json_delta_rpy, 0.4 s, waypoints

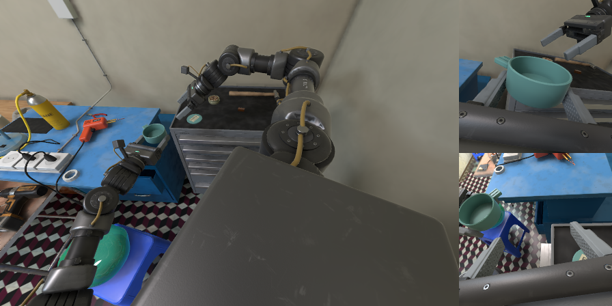R 538 -489 143, 62 46 -63, 60 -80 0, 105. L 547 -340 101, 23 -97 -2, -97 -23 0, 80. Camera 85 -69 532, 29 -57 -76, -89 -46 0

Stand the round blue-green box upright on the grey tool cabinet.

{"right": {"position": {"x": -29.7, "y": 120.3, "z": 30.7}, "rotation": {"roll": -0.6, "pitch": 1.0, "yaw": 1.3}}, "left": {"position": {"x": 0.0, "y": 0.1, "z": 0.1}, "grip": 0.67}}
